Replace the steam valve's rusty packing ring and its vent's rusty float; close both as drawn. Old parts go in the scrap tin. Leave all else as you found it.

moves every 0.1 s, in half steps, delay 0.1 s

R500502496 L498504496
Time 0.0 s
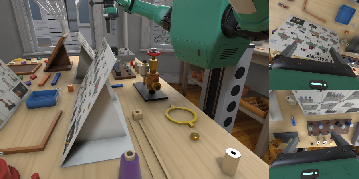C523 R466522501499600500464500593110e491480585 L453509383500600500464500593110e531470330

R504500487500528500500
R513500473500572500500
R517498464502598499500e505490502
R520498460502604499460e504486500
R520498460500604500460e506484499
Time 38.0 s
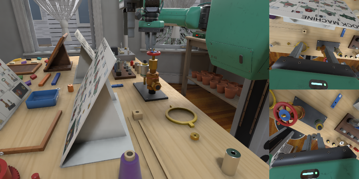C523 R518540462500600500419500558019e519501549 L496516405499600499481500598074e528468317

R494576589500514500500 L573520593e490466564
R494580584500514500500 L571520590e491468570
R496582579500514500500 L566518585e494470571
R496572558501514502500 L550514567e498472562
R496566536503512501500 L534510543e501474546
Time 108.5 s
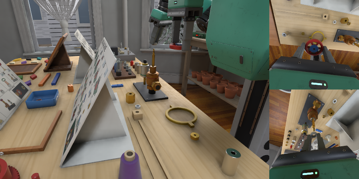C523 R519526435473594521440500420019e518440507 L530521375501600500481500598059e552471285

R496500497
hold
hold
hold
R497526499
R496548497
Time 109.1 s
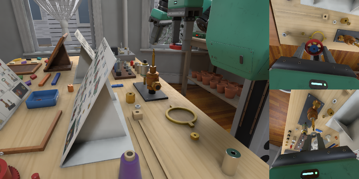C523 R518526435473594521440500420019e518440507 L530521375501600500481500598059e552471285

R496556497
R497554499498502501500e497496481
R497554499e496496479
R499554498e493500477
R497550499e493502477
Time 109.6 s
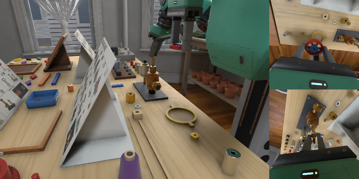C523 R518541435472594521439500421019e513445502 L531521375501600500481500598059e552471285

R496546497e493502479
R499534498e498498483
R499522498e503492489
R497512499e508486494
hold
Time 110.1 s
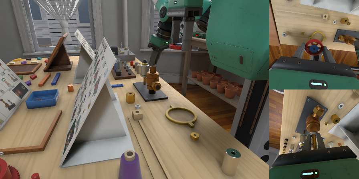C523 R518550435472594521439499421019e508449497 L530521375501600500481500598059e552471285

hold
hold
R497508499501500497516
hold
hold
R499502498
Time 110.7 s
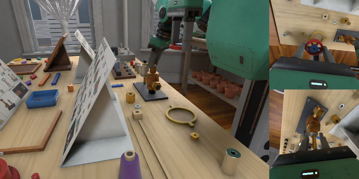C523 R518550435473594521439500421035e508450497 L530521375501600500481500598059e552471285

R499498498
R499476498
R497448499496502497500
R497420499495504494500
R498406496494504492500
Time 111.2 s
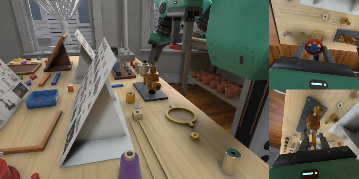C523 R518544435474594520439500421035e510447501 L530521374501600500481500598059e552471285

R497414490493506490500e551458546
R490436480492506488500e537468528
R479478464492506488500
R469520448493506490500
R463560436493506490500
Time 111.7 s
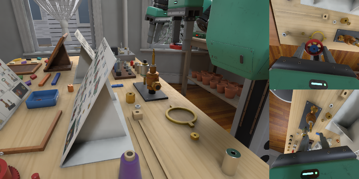C523 R517525430483598514435500424035e516443509 L531521375500600500481500598059e552471284

R459584429491506491500
R460598431491506491500
R462602434491508491500
R464602440489508492500
R467598445489506492500e475544456
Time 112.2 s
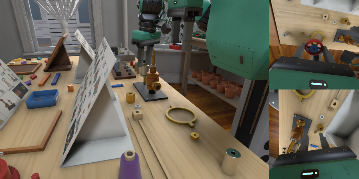C523 R507547412493599508430501429035e502457492 L530521375501600500481500598059e552471285

R476578458489506492500
R485556474490506494500
R492530488494502496500
R495510496
hold
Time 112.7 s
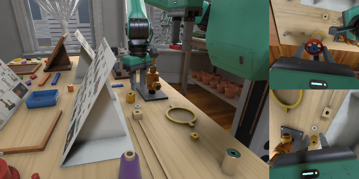C523 R502565403500600500426500432035e496471485 L530521375501600500481500598059e552471285

hold
R495526498
R495550498
R495568498
R496574500
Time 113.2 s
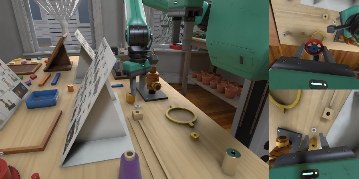C523 R501572402500600500427500432035e495474483 L530521375501600500481500598059e552471285

R499562498
R499542498
R497526499
R496516502
R496512500
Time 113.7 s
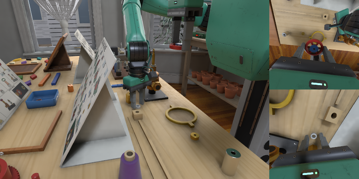C523 R501584402500600500427500432035e493482480 L530521375501600500481500598059e552471285

hold
R497504499
R497504499500502500465
hold
hold
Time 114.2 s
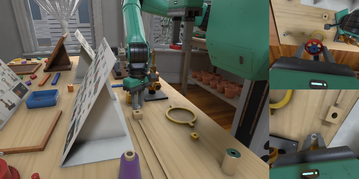C523 R501585402500600500426500433021e492483480 L530521375501600500481500598059e552471285

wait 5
R498502501
hold
hold
hold
R497478499e510458506
R496448500e515440517
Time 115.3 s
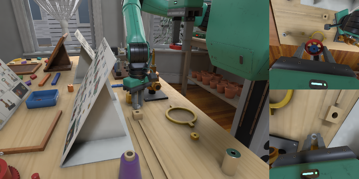C523 R501585403500600500426500433021e492482480 L530521375501600500481500598059e552471285

R497420499e520430526
R498400501e525422532
R504388512e532416544
R510388524e538416557
R520392539e544420567
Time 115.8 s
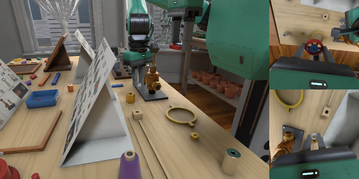C523 R502558404499600500426499433021e497468487 L530521374501600500481500598059e552471284

R530400554e550424580
R537410567e556432588
R541418576e562442599
R544430581e564456602
R544448581501500497500e565468599
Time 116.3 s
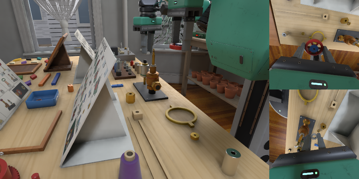C523 R512531422499600500426499433021e508454508 L530521375501600500481500598059e552471284

R534478561e551480577
R520502539e535490550
R507508519e524488528
hold
hold
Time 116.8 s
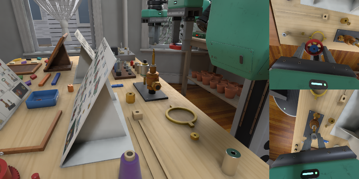C523 R519527434500600500426500433021e516453524 L530521375501600500481500598059e552471284

hold
hold
hold
R498522496
R497542495500498500500
R495548496
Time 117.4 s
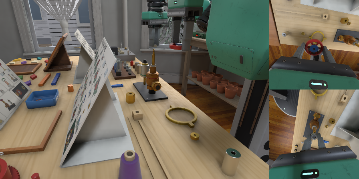C523 R519530434500600500426500433021e516453523 L531521375500600500481500598059e552471284

R496548500
R497548499
R499548498
R498546496
R496540497e502494495
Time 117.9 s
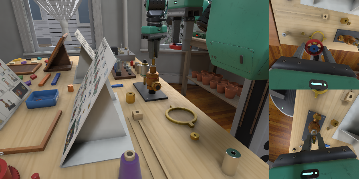C523 R519543434500600500427500432021e511458520 L530521375501600500481500598059e552471284

R496530497
R497520499
hold
hold
R497506499
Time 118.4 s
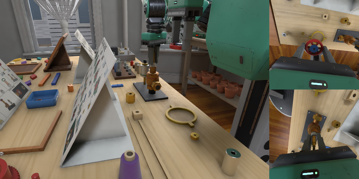C523 R519548434500600500427500432021e509460519 L531521375500600500481500598059e552471285

R497506499499500498515
hold
hold
hold
R499494498500498500500
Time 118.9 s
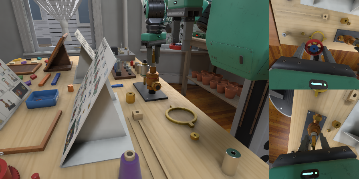C523 R519549434500600500427500432036e509461519 L530521375501600500481500598059e552471285

R499470498500490500500
R496446497500472500500
R496430497500436500500
R496420500500404500500e529478530
R496418500500392500500e527482527
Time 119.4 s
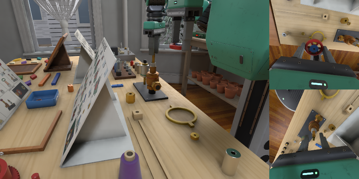C523 R519535434500600500455500411036e512459522 L530521375501600500481500598059e552471285

R492416497499390498500e523486522
R485418497499390498500e515490517
R477424494500390500500e508494512
R462438492500392500500e501500502
R450462490500392500500e492512497
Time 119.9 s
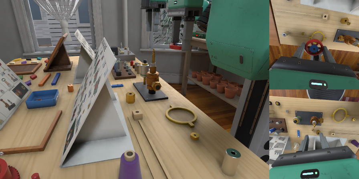C523 R516512433500600500556500417036e513459526 L530521375500600500481500598059e552471284

R442500487500390500500e484526495
R442536487500390500500e480536497
R450562490499390498500e479546499
R458576492497390499500e482552505
R465582493498390501500e485552506
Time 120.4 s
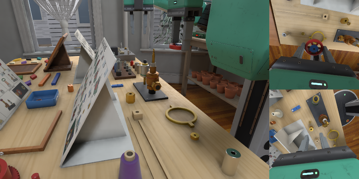C523 R502518431501600500600499508036e506471522 L530521375501600500481500598059e552471285

R472584494498392501500e489546505
R477586494498392501500e493544508
R482588496500390500500e494542505
R485588497500390500500e496540505
R487586496498390501500
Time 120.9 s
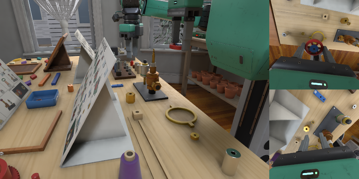C523 R496542430500600500543500590036e501488521 L530521375501600500481500598059e552471284

R492588497498390501500
R495584498500392500500
R495572498500392500500e502522508
R496554497499404498500e503508505
R496530497500446500500
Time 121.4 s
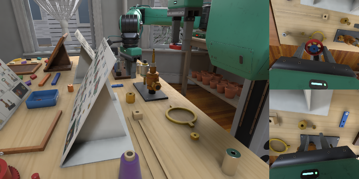C523 R494563430500600500444500583036e499502521 L530521375501600500481500598059e552471284

R497510499500484500500
hold
hold
R497526499
R496552500
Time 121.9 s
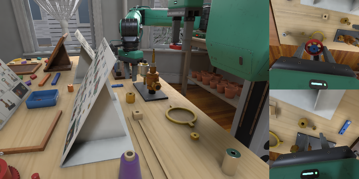C523 R494566429500600500432500573036e499503521 L530521375501600500481500598059e552471285

R496568500
R497574499
R499562498
R499542498
R497524499
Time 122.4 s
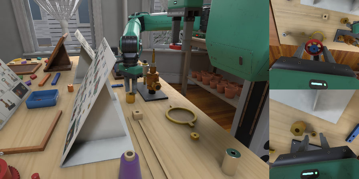C523 R494582430500600500432500574036e499512520 L530521375501600500481500598059e552471285

R497516499
R497512499
R497508499
hold
R497504499500500500464
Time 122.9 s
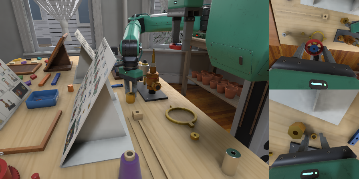C523 R494585430500600500432500574036e499514519 L530521375501600500481500598059e552471285

hold
hold
hold
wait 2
R497480499
R497452499
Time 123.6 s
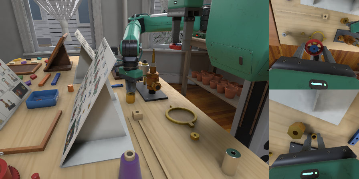C523 R494585430500600500432500574019e499514519 L530521375501600500481500598059e552471285

R497426499e504444516
R499408498
R504396500
R510392502
R525394505
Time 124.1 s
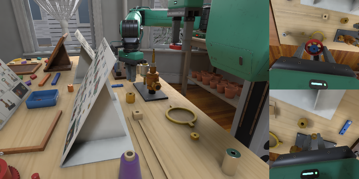C523 R495563430500600500432500574019e499502521 L530521375501600500481500598059e552472285

R539398507e515432517
R551404507e517430516
R559410510e519434515
R566424511e520440517
R566442511
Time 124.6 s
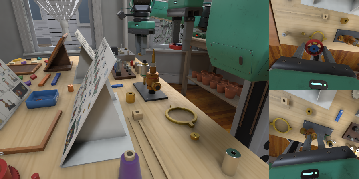C523 R507535432499600500432500574019e502487524 L530521375501600500481500598059e552471285

R549472508
R530500502
R513508500
hold
hold
